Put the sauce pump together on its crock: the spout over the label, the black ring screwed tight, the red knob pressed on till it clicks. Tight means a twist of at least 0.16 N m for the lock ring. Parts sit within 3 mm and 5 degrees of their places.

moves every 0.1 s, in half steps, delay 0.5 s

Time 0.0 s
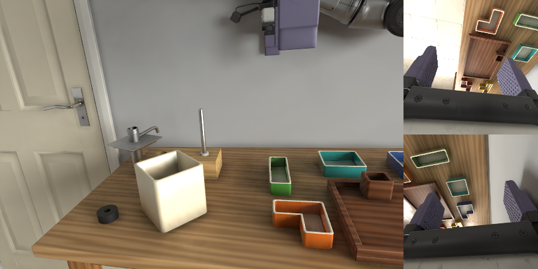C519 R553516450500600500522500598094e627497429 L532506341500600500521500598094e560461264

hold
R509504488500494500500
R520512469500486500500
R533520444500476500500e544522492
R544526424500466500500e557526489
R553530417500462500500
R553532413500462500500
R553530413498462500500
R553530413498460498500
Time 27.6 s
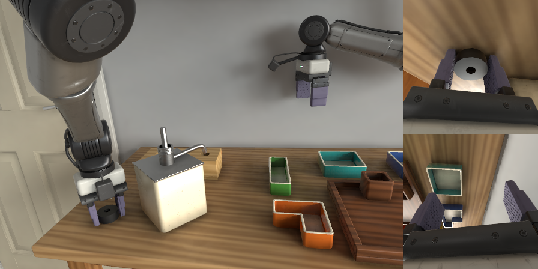C519 R576549438500600500498500600094e651520410 L444591381500600500585500552045e472489328

L500430500e466454464
L504410500
L508400498500496498500
L514400499500486498500
L522402499500458498500
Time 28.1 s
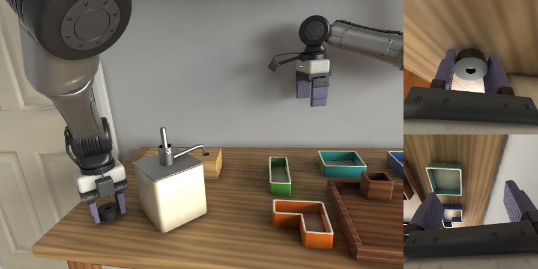C519 R576549438500600500498500600094e651520410 L444587381499600500585501552045e470486326

L526406501500432498500
L536410500498420498500
L546414501498418500500
L560424501500418500500e493472476
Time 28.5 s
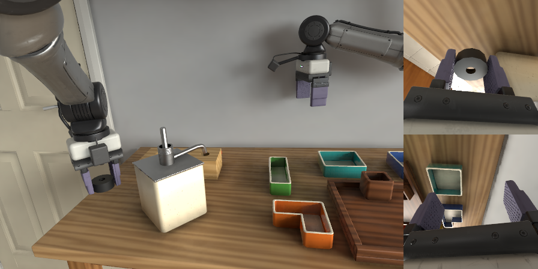C519 R576549438500600500498500600094e651520410 L446566381500600500583500556045e463474316

L570436500500416498500
L582452501500416498500
L590470501500420498500
L588490503500428500500
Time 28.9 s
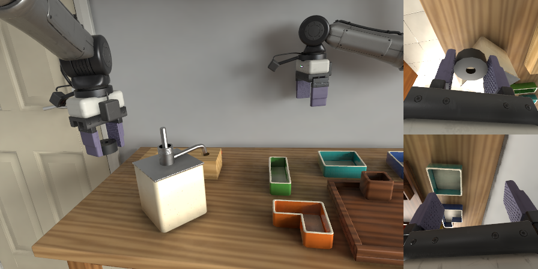C519 R576549438500600500498500600094e651520410 L454547382500600500542500591045e460466307

L574506500498442500500
L546516501500466498500
L518520501
L504516498500498500500
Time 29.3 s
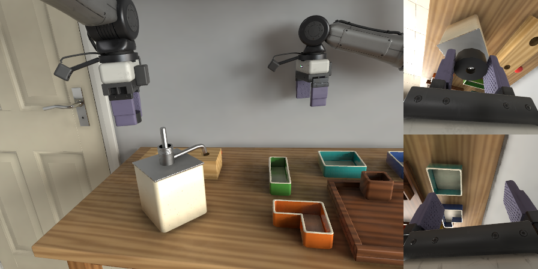C519 R576549438500600500498500600094e651520410 L471536382500600500482499598045e461465304

L500506500
hold
hold
hold
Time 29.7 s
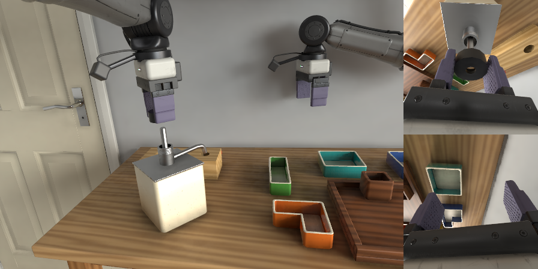C519 R576549438500600500498500600094e651520410 L481538382500600500456500590045e463470305

hold
L500504500
L500506500
L500510500
L500510500
L502510500
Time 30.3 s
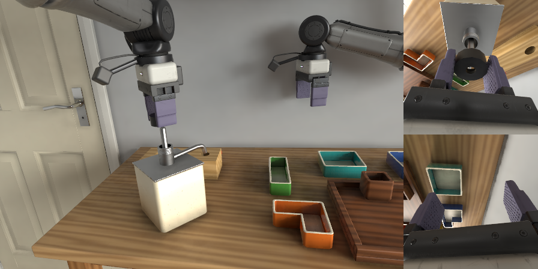C519 R576549438500600500498500600094e651520410 L481539382500600500456500590045e463471305

L502510500
L500512500
L498512500
L500510500
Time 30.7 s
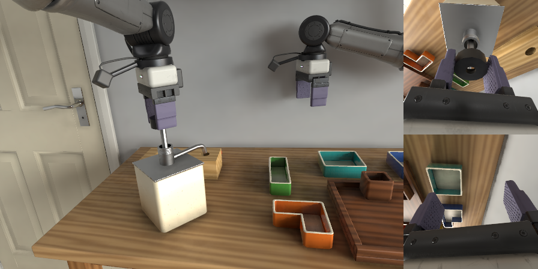C519 R576549438500600500498500600094e651520410 L481541382500600500456500590045e464472306

L500510500
L500510500
L500510500
L500510500
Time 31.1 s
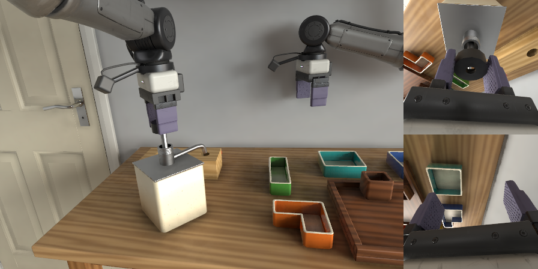C519 R576549438500600500498500600094e651520410 L481543382500600500456500590045e464473306

L500510500
L500512500
L500512500
L500510500
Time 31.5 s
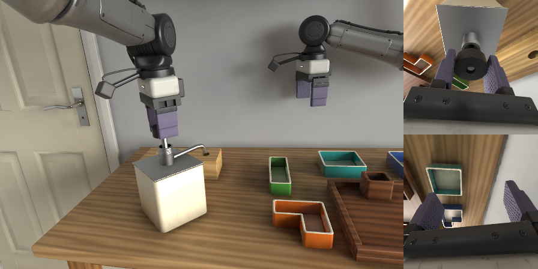C519 R576549438500600500498500600094e651520410 L481546382500600500456500590045e465474306

L500510500
L500510500
L500510500
L500510498
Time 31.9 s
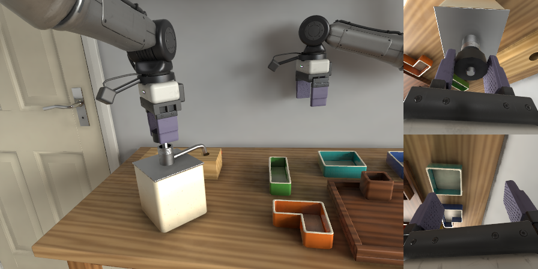C519 R576549438500600500498500600094e651520410 L481548382500600500456500590045e465475307

L500512498
L500512500
L500500500
hold
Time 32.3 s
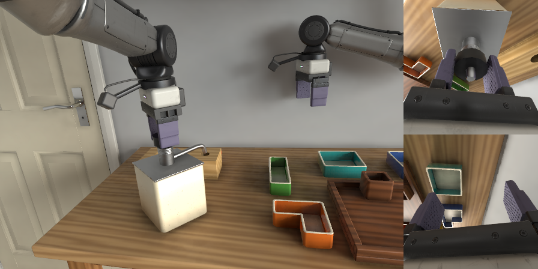C519 R576549438500600500498500600094e651520410 L481550382500600500456500590045e466476307

hold
hold
hold
hold
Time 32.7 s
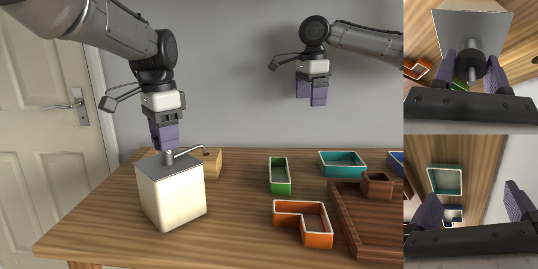C519 R576549438500600500498500600094e651520410 L481551382500600500456500590045e466477307

L500496502
L500492500
L500492500
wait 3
L500502500
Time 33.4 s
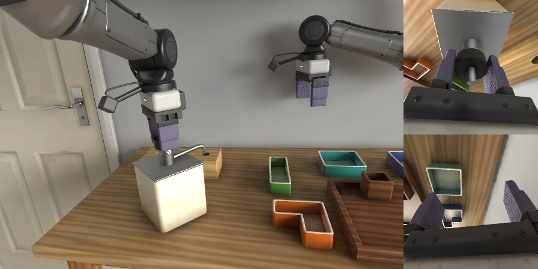C519 R576549438500600500498500600094e651520410 L482551382500600500456500590045e466476307

L500504500
L500508500
L500510500
L500510500
L500508500
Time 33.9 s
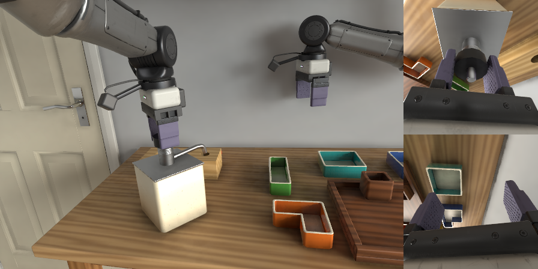C519 R576549438500600500498500600094e651520410 L481550382500600500456500590045e466476307

L500506500
hold
hold
L500502500500526500500
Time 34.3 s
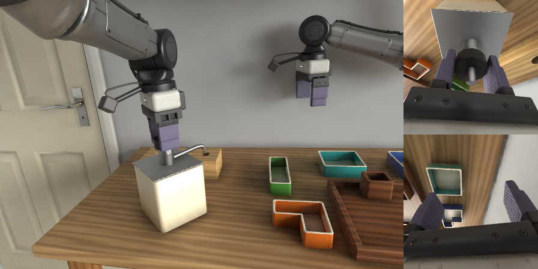C519 R576549438500600500498500600094e651520410 L481552382500600500456500590045e466477307

L502502500500556500500
L502502500500580500500
L502502500500596500500
L502502500500602500500
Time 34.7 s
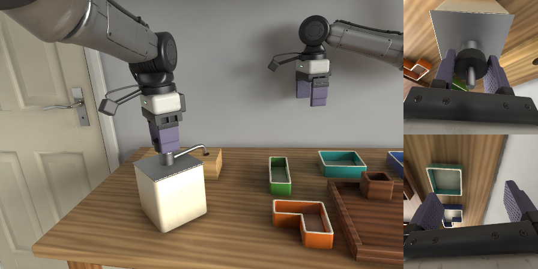C519 R576549438500600500498500600094e651520410 L481552382500600500456500590045e466477307

L502502500500604500500e485480511
L500502500500604500500
L500502500500604500500
L500502500500604500500
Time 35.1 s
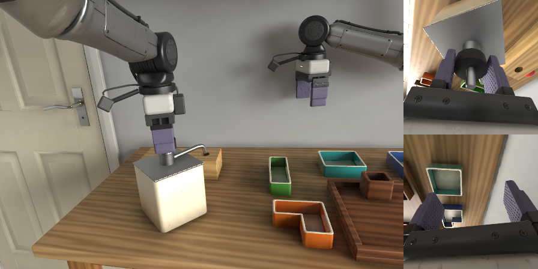C519 R576549438500600500498500600094e651520410 L481553382500600500509500600045e465475308

L500502500500606500500
L500502500500604500500
L500502500500604500500e489482513
L500502500500604500500
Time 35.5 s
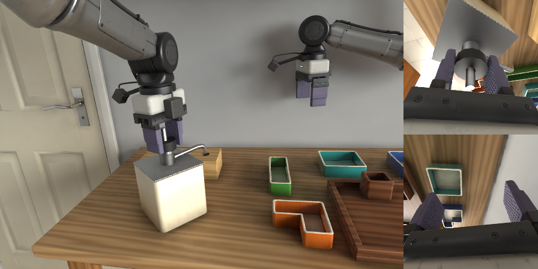C519 R576549438500600500498500600094e651520410 L481553382500600500576500565045e462471311

L500502500500604500500
L500502500500604500500
L500502500500604500500
L500502500500604500500
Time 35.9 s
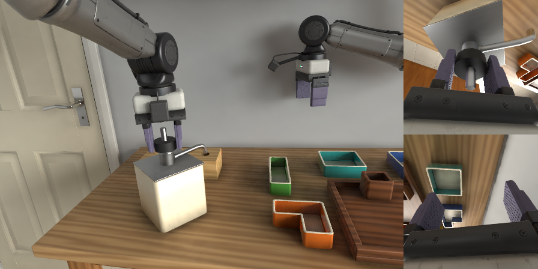C519 R576549438500600500498500600094e651520410 L481553382500600500600500492045e460468313

L500502500500606500500
L500502500500604500500e491484516
L500502500500604500500
L500502500500604500500
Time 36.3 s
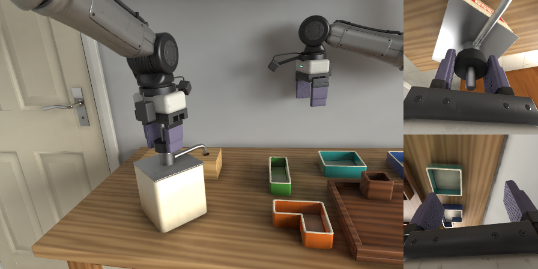C519 R576549438500600500498500600094e651520410 L481553382500600500566500425045e458465315

L500502500500604500500
L500502500500604500500
L500502500500604500500
L500502500500606500500e491480520
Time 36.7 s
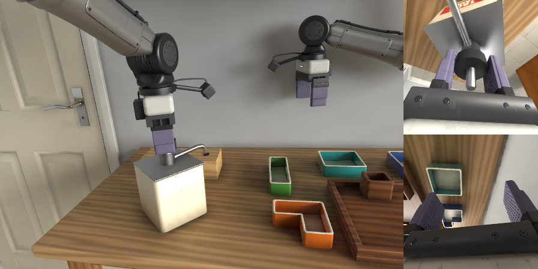C519 R576549438500600500498500600094e651520410 L481553382500600500503500400045e457463317

L500502500500606500500
L500502500500604500500
L502502500500600500500
L500502500500582500500
